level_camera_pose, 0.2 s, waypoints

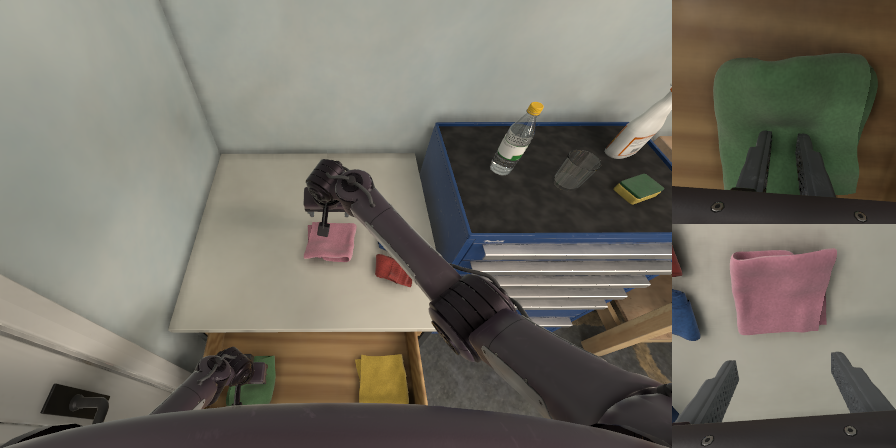R -17 658 506, 0 94 34, -100 0 1, 81. L -238 987 162, 0 100 5, -100 0 1, 21. Base. Head 0 54. Camera 1637, 0 81 58, 100 0 0
R496664376500594534400500501081 L440747291500600505400500501021 B500500500 E500500

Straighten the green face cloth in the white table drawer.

R496664377501594534400500501081 L440747290500600504400500500021
